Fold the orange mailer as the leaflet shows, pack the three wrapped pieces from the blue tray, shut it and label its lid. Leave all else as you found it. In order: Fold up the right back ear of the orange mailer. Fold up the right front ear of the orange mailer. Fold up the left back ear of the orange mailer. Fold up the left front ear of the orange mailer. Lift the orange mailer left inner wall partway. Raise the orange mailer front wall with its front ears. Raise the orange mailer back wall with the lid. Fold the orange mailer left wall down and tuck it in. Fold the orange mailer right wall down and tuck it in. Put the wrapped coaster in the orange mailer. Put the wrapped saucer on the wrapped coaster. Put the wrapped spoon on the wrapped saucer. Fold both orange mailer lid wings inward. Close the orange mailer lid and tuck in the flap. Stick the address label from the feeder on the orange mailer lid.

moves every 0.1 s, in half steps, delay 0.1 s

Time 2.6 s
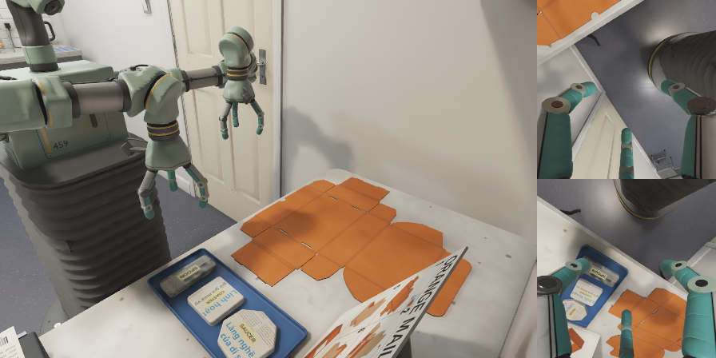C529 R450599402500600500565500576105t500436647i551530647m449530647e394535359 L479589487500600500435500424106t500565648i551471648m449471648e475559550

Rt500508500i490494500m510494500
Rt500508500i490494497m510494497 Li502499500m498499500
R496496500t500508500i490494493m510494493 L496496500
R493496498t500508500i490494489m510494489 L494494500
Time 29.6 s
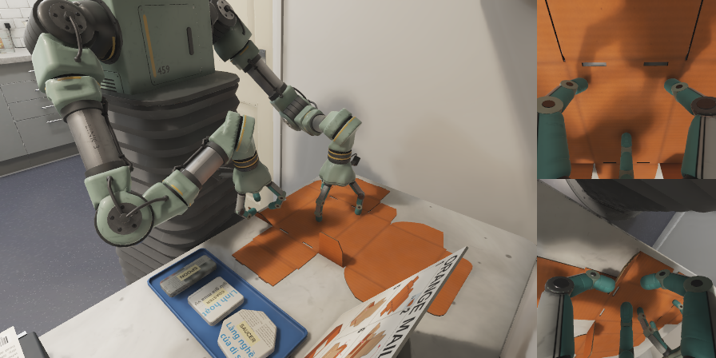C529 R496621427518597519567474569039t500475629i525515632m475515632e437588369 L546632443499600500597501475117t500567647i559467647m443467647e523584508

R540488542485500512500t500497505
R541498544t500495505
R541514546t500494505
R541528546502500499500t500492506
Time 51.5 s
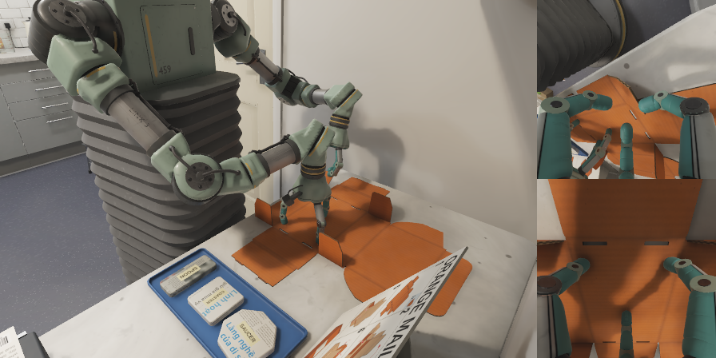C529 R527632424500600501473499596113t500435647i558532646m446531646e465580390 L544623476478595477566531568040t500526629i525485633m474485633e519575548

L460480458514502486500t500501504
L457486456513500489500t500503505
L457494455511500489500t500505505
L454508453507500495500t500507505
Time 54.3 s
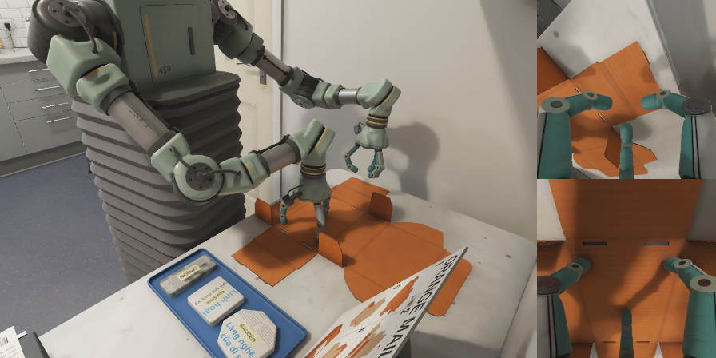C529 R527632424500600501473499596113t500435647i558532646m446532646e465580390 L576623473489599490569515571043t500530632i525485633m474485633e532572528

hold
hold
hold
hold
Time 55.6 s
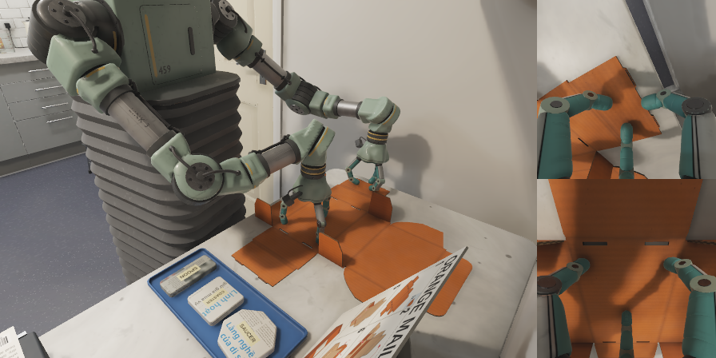C529 R527632424500600501473499596113t500435647i558532646m446532646e465580390 L578635476490599490569514571044t500531633i525485633m474485633e528577526

L494478496472500528500t500497500
L497476497469500531500t500495499
L496470495468500529500t500493498
L493464494471500526500
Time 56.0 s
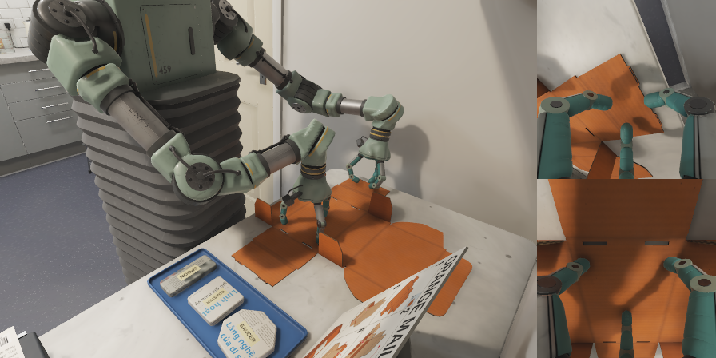C529 R527632424500600501473499596113t500435647i558532646m446532646e465580390 L577633476480596479566529569046t500535634i525485633m474485633e530575526

L487454488479500519500t500491497
L479446480t500490497
L469436465t500489496e504492509
L460434458e502494510
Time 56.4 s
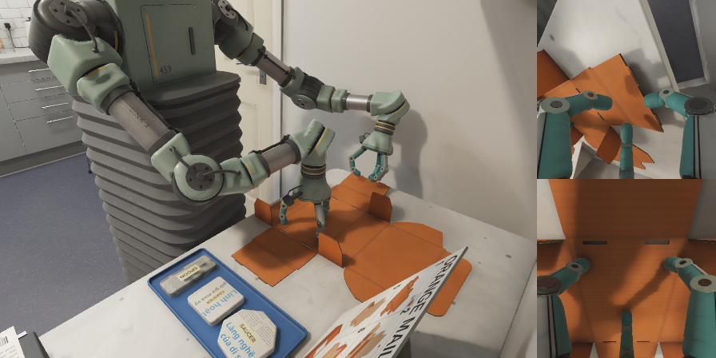C529 R527632424500600501473499596114t500434647i559532646m447532646e465580390 L577627476470590469562543565046t500534634i525485633m474485633e532572527

L477456474498500501500t500491497
L503490503500500500500t500494500
L532532533505500496500t500500501
L541560544508500493500t500505502
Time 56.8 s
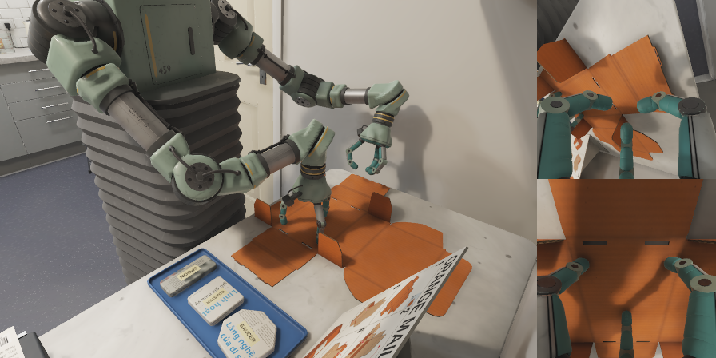C529 R527632424500600501472499596114t500434647i558532646m446532646e465580390 L573620472470590468562544565039t500524630i525485633m474485633e532571528

L527570532509502490500t500506502
L509564513
L495544498506500493500
L487522490503500497500
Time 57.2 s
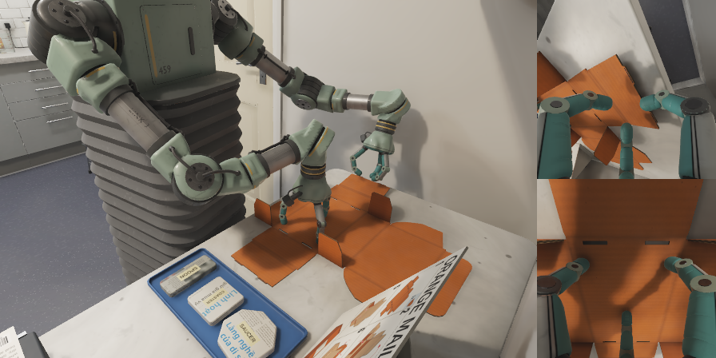C529 R527632424500600501472499596114t500434647i559532646m446532646e465580390 L579629477473592472564540566042t500529632i525485633m474485633e532573525

L486496486500500500500
L483478485495500504500
L483464485492500507500
L482456481490500508500t500499500
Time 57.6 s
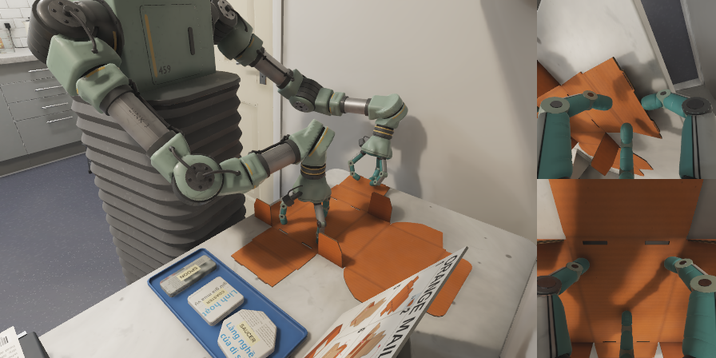C529 R527632424500600501472499596114t500434647i559532646m446532646e465580390 L577631476473592472564539566044t500531633i525485633m474485633e531574525

L479452480492500507500t500499500
L475448475494500507500
L469448469
L461444459e502496506
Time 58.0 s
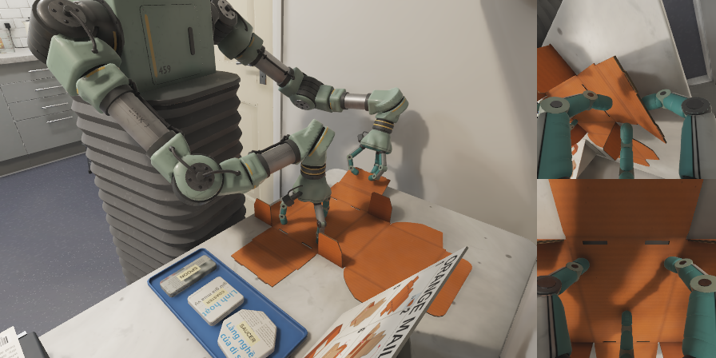C529 R527632424500600501472499596114t500434647i559532646m446532646e465580390 L574625473470590468563544565043t500530633i525485633m474485633e532573527

L455438455502500499500
L451432450505500496500
L446428444508500493500t500498500
L437432436511500489500
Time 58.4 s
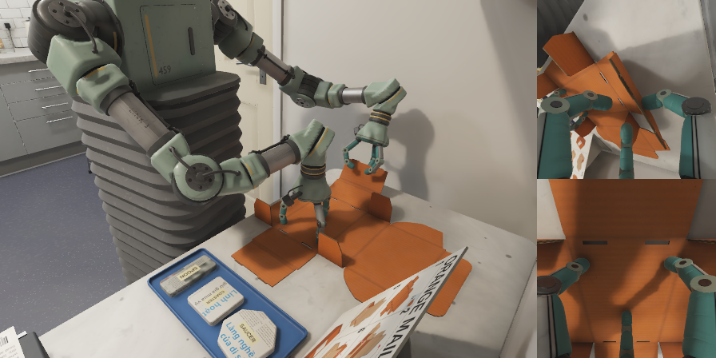C529 R527632424500600501473499596114t500434647i559532646m446532646e465580390 L569616467470590468562544565043t500530633i525485633m474485633e532571529

L425440424513500489500
L418454416515500488500e518490463
L412472410513500489500e513500446
L415484413509500490500e509508441
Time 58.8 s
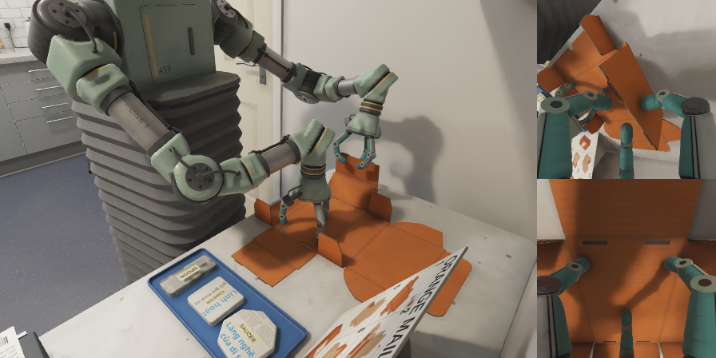C529 R527632424500600501472499596114t500434647i559532646m446532646e465580390 L559607456476594474565535567043t500529633i525485633m474485633e535568528

L451478450e510496464
L497468497502500499500e514480497
L543468545497500503500e512472530
R493512498 L573480577496500506500e507474547
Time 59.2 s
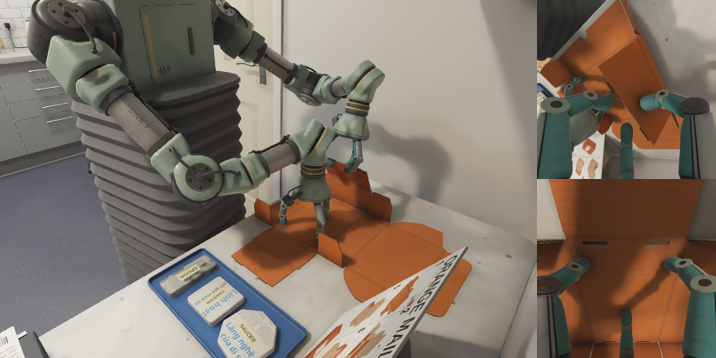C529 R527632424500600501472499596114t500434647i559532646m446532646e466580391 L550603447480596478566530569042t500529633i525485633m474485633e537568522

R493490498 L588494595494500507500t500500499e501480551
R493464498 L595504603494500507500e498484546
R494442500 L599508606493500505500t500501500e497486537
R496428500t500499500i501501500m497501500 L593508601495500504500e499486526
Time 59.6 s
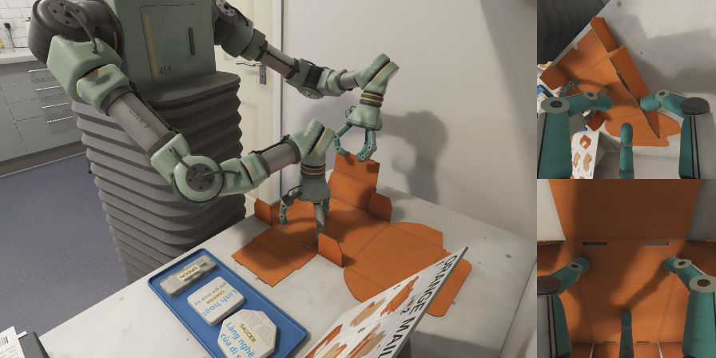C529 R527631423500600500473499596114t500434647i557533647m445532647e465580390 L562602459476594476565534568042t500529632i525485633m474485633e537564530

R496444500 L577508588
L559504569496500501500
L536502544
hold
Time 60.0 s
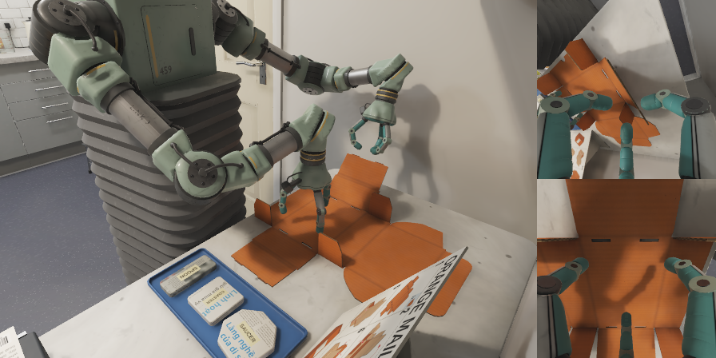C529 R527623424500600500473500596117t500433647i558533647m442533647e468577387 L575603474474593473564537567043t500530633i525485633m474485633e537562534

hold
hold
hold
hold
hold
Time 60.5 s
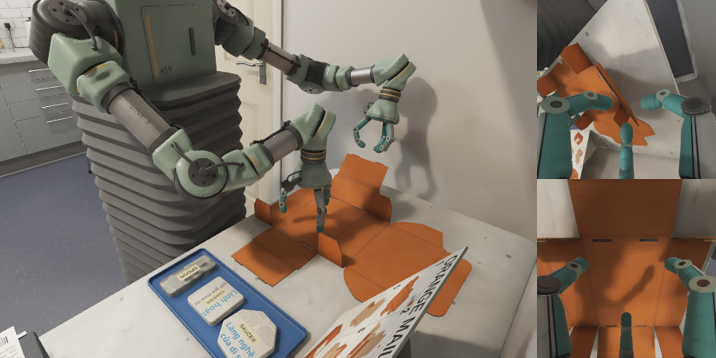C529 R527622423500600500473500596117t500433647i558533647m442533647e468576387 L578604476474593473564538567043t500530633i525485633m474485633e537561534

L497498499
R496498495 L500498494 B499501501
R496496489 L499498487 B498503502
R497496480 L500496478500502500500 B496505503
R498496473500502500500e493502492 L501496470 B494506504
R497498465 L501496459500504500500 B492508506
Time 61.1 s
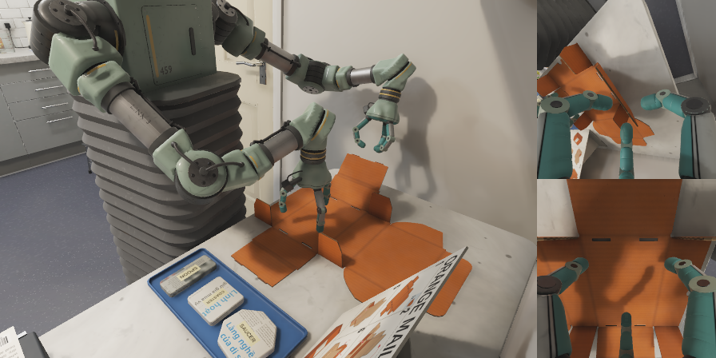C529 R527622424500600500472500596117t500433647i558533647m442533647e468576388 L578604477474593473564537567043t500530633i525485633m474485633e537561535

R496498456500504500500 L502496450 B491510507
R496498450500504500500 L504496443500504500500 B491511508
R498496445499504498500 L506498438500504500500 B490511508
R498496441500506500500 L506496433500504500500 B490512509
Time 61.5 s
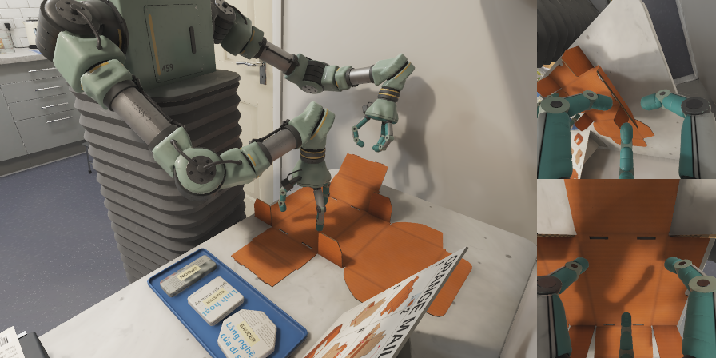C529 R527622425500600500472500596117t500433647i558533647m442533647e467576391 L578604478474593473564538567043t500530633i525485633m474485633e537561536

R498496439 L506496431500504500500 B489512509
R497496441500506500500 L504494434499504498500 B489512508
R496498446 L505496436499504498500 B490511508
R495498448499504498500 L502496439501504497500 B491510507
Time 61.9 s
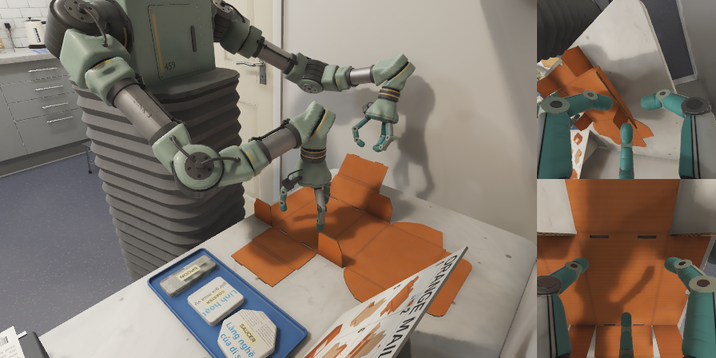C529 R527622425500600500472500596117t500433647i558533647m442533647e465576393 L578604478474593473564538567043t500530633i525485633m474485633e537561535

R498498451 L504496445502504499500 B492509507
R499498458500504500500 L503496452e507496441 B493507505
R498496467 L503496463500504500500 B495506504
R498496477 L501496474 B497504503
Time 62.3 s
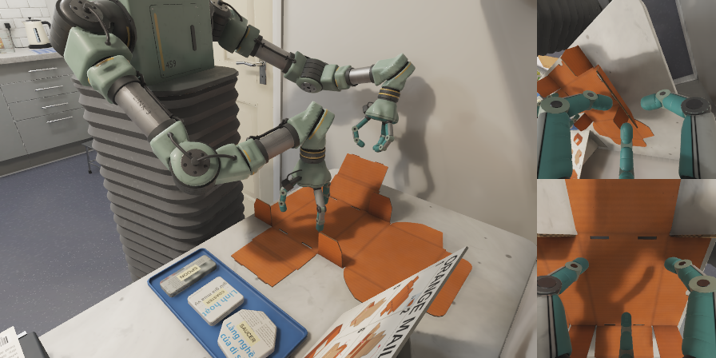C529 R527622425500600500472500596117t500433647i558533647m442533647e464575394 L578604478474593473564537567043t500530633i525485633m474485633e536560534

L500496483
R497498493
hold
hold
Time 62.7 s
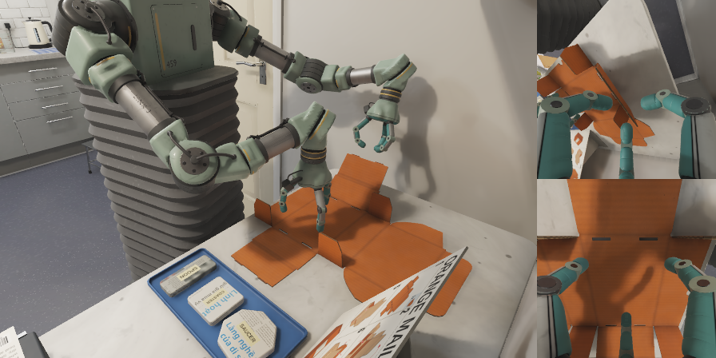C529 R527622424500600500473500596117t500433647i558533647m442533647e464575395 L578604477474593473564538567043t500530633i525485633m474485633e536560532

L496496500
hold
hold
hold
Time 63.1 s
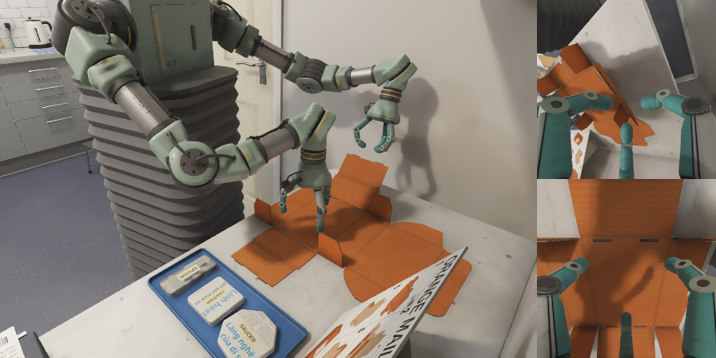C529 R527622423500600500473500596117t500433647i558533647m442533647e463575394 L578604476474593473564538567043t500530633i525485633m474485633e536560532

hold
R478476498515514499500t500507500i496498500m505497500 L481492479503510492500t500504502i505497504m495497504
R458452497531528497500t500513500i490495500m511494500 L467488459508520486500t500507508i512493513m488493513
R434424496550544496500i490495500 L455484440512530480500t500521514i518489513m482489513
R416408494562554495500i491494500m510494500 L450482431515534477500t500525510i521488508m479488508
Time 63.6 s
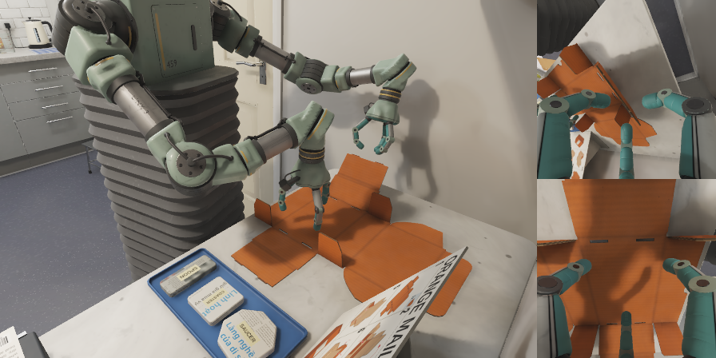C529 R525620424501600505478495597106t500440647i554531647m447530647e461575391 L577604474475594475568535564054t500534636i531482638m469482638e536560531

R408400495571562494500t500503500i491494500m504498500 L448482428514536475500t500528505i522487503m478487503
R405400498575564495500t500503500i496498500m504498500e368524425 L447484428516538475500t500526501i523487501m477487501
R411412509575566495500t500506500i496498500m504498500e357542452 L447484428515538477500t500524500i520488500m480488500
R419432518575566495500t500500499i494497499m507496500e351560487 L447484428515536477500
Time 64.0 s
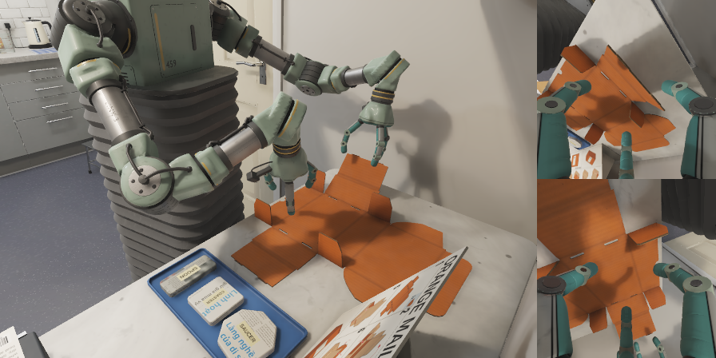C529 R513606424511592537506462592087t500447647i543525647m455526647e445576377 L570602464484598486582521553119t500567647i558466648m441466648e536560525

R431460533575566495500t500516498i474485494m526485494e349580526 L447484430513534478500m495497499
R442484544577566494500t500505499i494497499m506497499 L448488432512532480500
R451504556577566494500t500500501i507504501m494504501 L447492435511526483500
R457518562574566493500t500494501 L448494438508520486500e497488448
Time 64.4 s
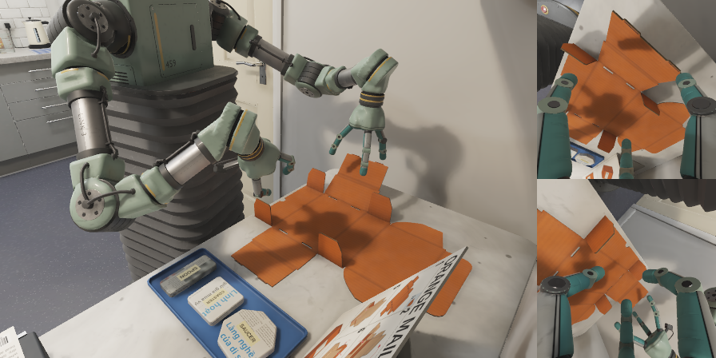C529 R502598429532571563532430564055t500458646i528516644m472516644e422587378 L562600453494600496593507537142t500582647i571459647m429459647e535560517

R460534563573564493500e346592678 L448498443505514492500
R463548559564560494500e357572695 L450500449502508495500
R468566545546544497500e389546667 L451506450
R477574528527526498500e428524620 L453508452
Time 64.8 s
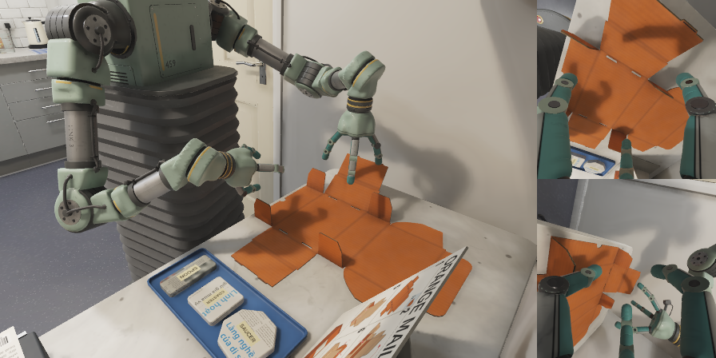C529 R497601439557543570543412519078t500453647i541524647m460524647e398602401 L555600444499600500596501529142t500582647i571459647m429459647e535558509

R486560514 L454518453
L457530456
L463542465
L468552472
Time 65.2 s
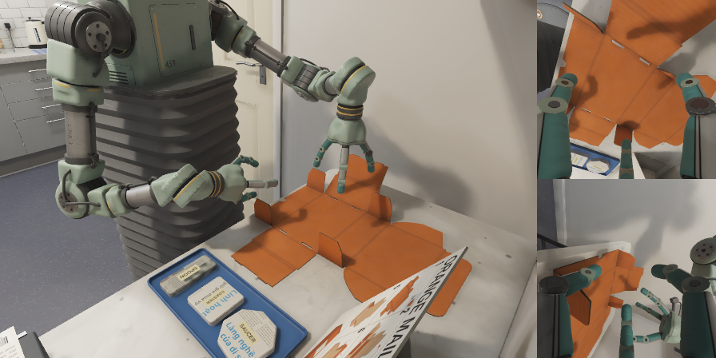C529 R494610442565534568544410503079t500453647i541524647m459524647e389605417 L548602437500600500596500528142t500582647i571459647m429459647e532560503

L476562482
L485570489
L492578495
L495580498
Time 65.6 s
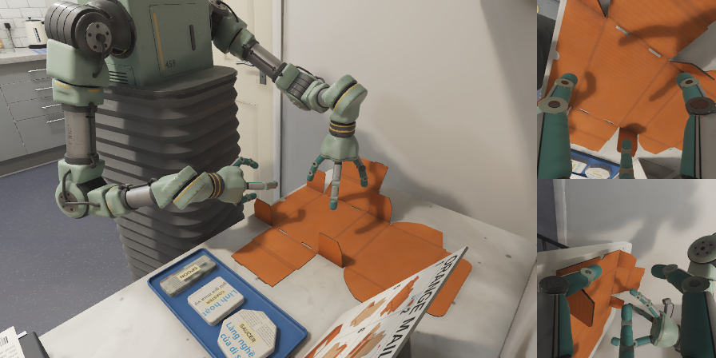C529 R494611442565534568544410503079t500453647i541524647m459524647e389605417 L544611433500600500596500528142t500582647i571459647m429459647e527566500

L497578499
L498576501
L498568501
L499558503
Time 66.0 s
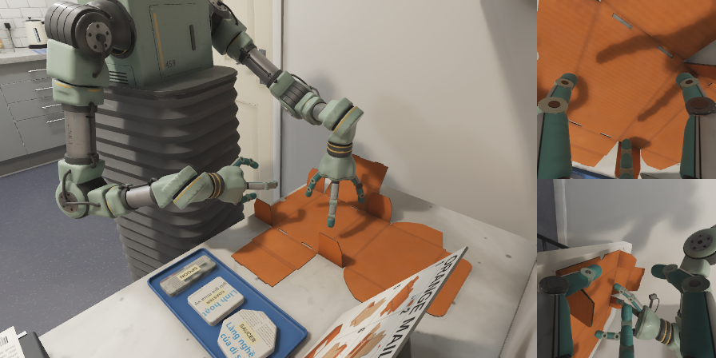C529 R494611442565534568544410503079t500453647i541524647m459524647e389605417 L543624432499600500596501528142t500582647i571459647m429459647e522572499

L497546503
L497536503
L499530503
L499526503
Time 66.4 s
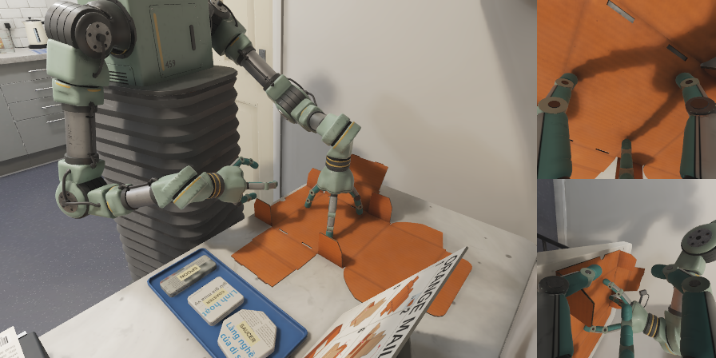C529 R494611442565534568544410503079t500453647i541524647m459524647e389605417 L543632432500600500596500528142t500582647i571459647m429459647e519574498

L497526503i499501500
Lt500499500
Li498502501
hold
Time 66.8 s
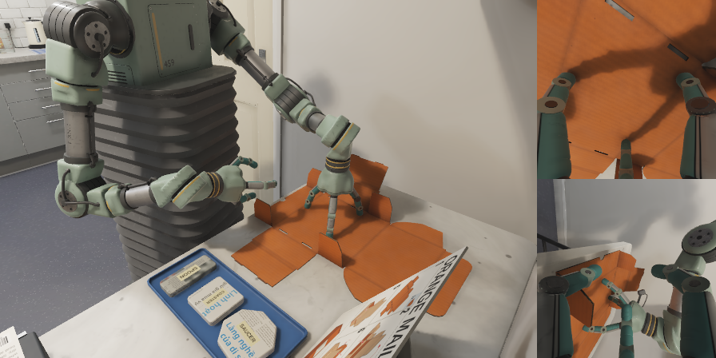C529 R494611442565534568543410503079t500453647i541524647m459524647e389605417 L544633432500600499596500528142t500583646i573458645m430458646e519574498

Li497502502m499502500
Lt500498501i496503502
Lm498503500
Li495503503
R503498501 Lt500497502i494503503
Lm497504501
R504500500 Li494504503
Li493504503
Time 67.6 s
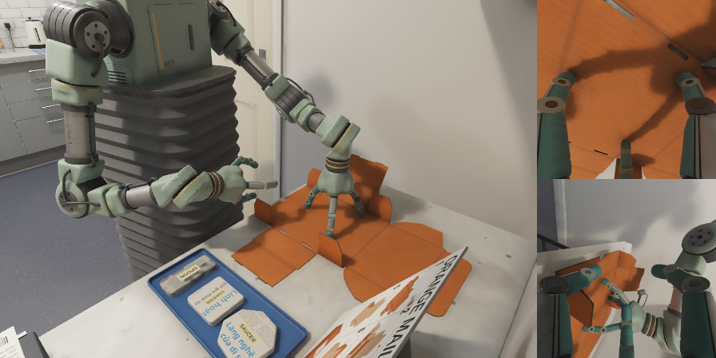C529 R494611442565534568544410503079t500453647i541524647m459524647e389605417 L544633432500600499596500528142t500583646i573458646m429458647e519574498

hold
R502498499
Lt500496502i492505504
hold
R502512499 Lt500496501i491505504m497504499
R506538498
R512552493503502501500 Lt500495501i491506504
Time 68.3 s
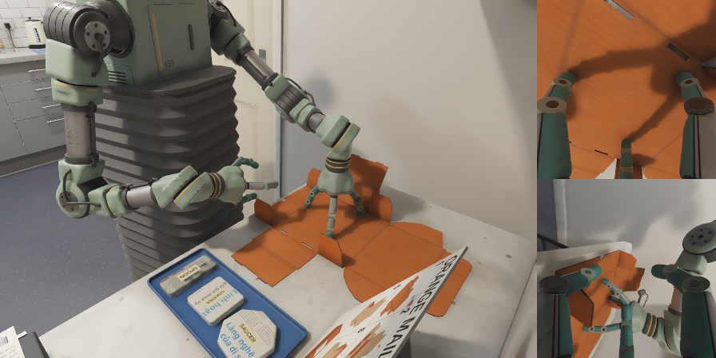C529 R495612442565534568544410503079t500453647i541524647m459524647e390605417 L544633432500600499596500528142t500583646i573458646m429458647e519574498

R518546485507504506500
R522524479513508510500 Li490506504
R521504477518510514500 Li490507504
R520490475524510518500e518500485 Lt500494502m498505500
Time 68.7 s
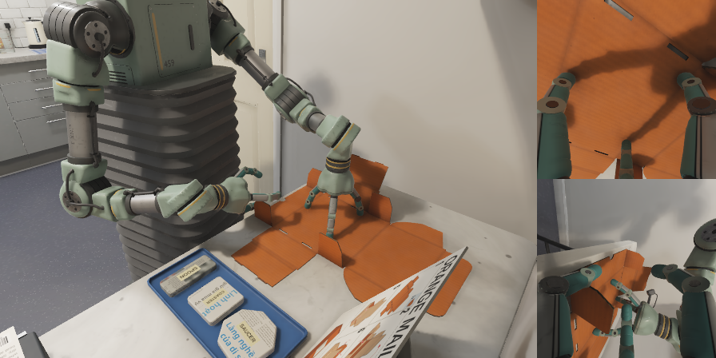C529 R497618440565533568546411499079t500453647i541524647m459524647e391605418 L544633432500600500596500528142t500583646i573458646m428458646e519574497

R519484478529512519500 Li489507504
R518482476529512521500 Lt500493503
R518484476529512521500 Li489508505m499505501
R520484475529510521500
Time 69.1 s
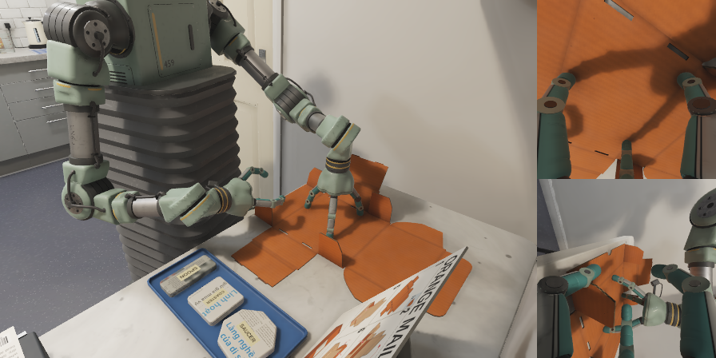C529 R500616437566530569554418483080t500451647i541524647m459524647e393605415 L544633432500600500596500528142t500583646i572458646m428459646e519574497

R520484475529510521500t500502500 Li488508505
R523484472529508519500t500503500 Lt500492503i488509505m500504501
R526480468527508515500t500504500
R531478464525506510500
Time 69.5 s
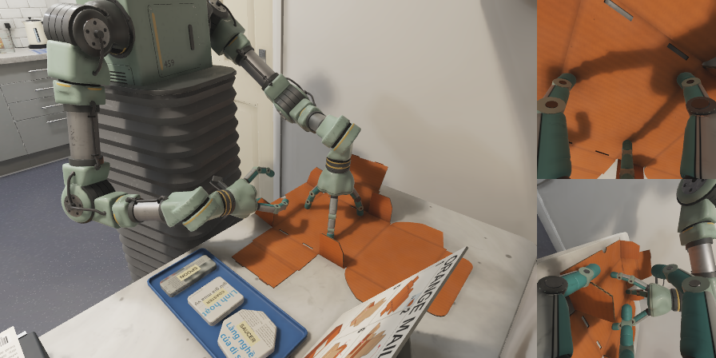C529 R502614433567526570561428468080t500450647i541524647m459524647e396604411 L544633432500600500596500528142t500583646i571457646m427460646e519574497

R535476458523504504500t500505500 Lt500491503i489510505m502503501
R542476454521504498500 Lm503503502
R544482449519502495500t500505500e548496479
R548490447515502494500t500505500 Li489511505
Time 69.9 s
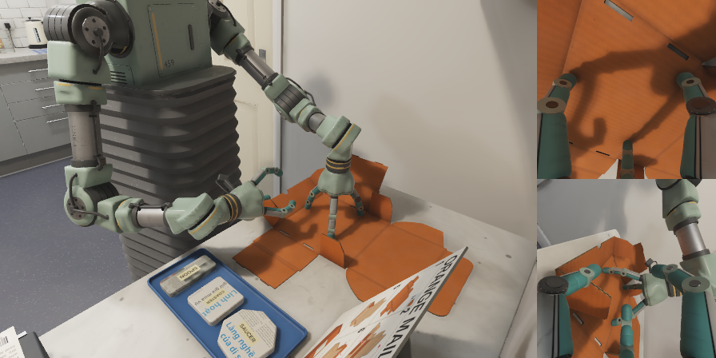C529 R507610427568519571563435457079t500452647i541524647m459524647e400604407 L544633432500600500596500528142t500583646i571458646m427460646e519574497

R548500447511502496500 Lt500490503m504502502
R549508449507500497500 L497508508t500490504
R548516452504500499500t500499500 L496476506i489511505m505502502
R539518463t500497500 L498438505i489511505e514490508
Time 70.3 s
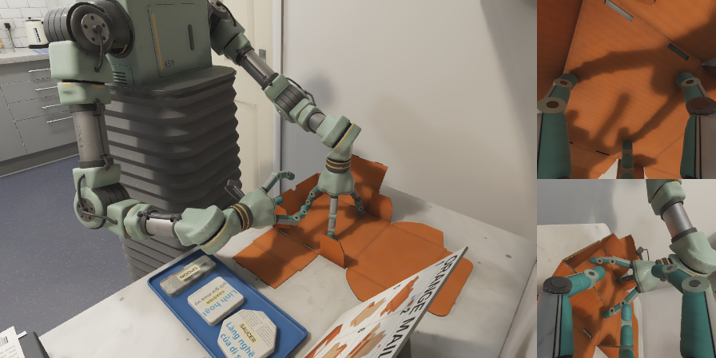C529 R515609419569512571561438451075t500458647i541524647m459524647e408603403 L544633432500600500596500528142t500582647i570458647m427460646e519574497

R524516478t500495500 L499394503m505501502
Rt500493500 L501372502t500501499i502499499m500499500
Rt500492500 L499376503t500507498i508493497m498498499
Rt500492500 L499408503t500507497i509492496m498498499
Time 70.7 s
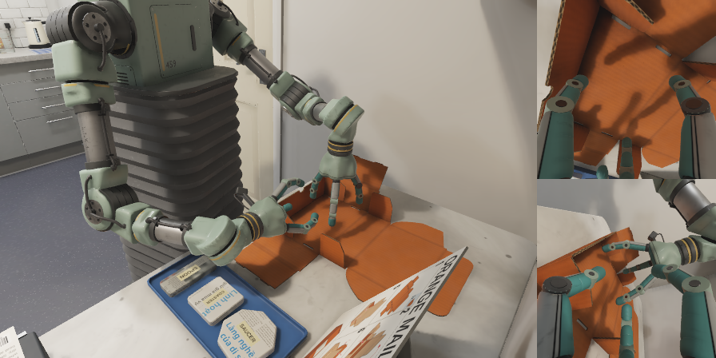C529 R519610415569512571562439451075t500458646i541524647m459524647e413601400 L544619432500600500596500528134t500575649i563467650m431461648e522571498

Rt500491500 L498444501t500505498i506494497
Rt500491500
Rt500491500
Rt500491500
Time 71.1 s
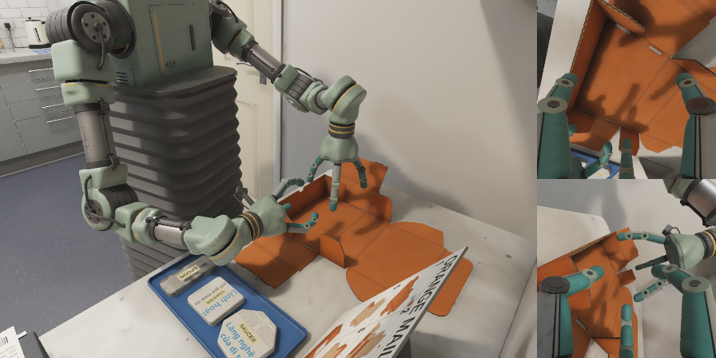C529 R519610415569512571561438451077t500455646i541524647m459524647e413601400 L544610432500600500596500528142t500582647i570459647m430460647e527566499

Rt500490500
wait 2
Rt500490501
L500498504
Rt500490501
Rt500490500
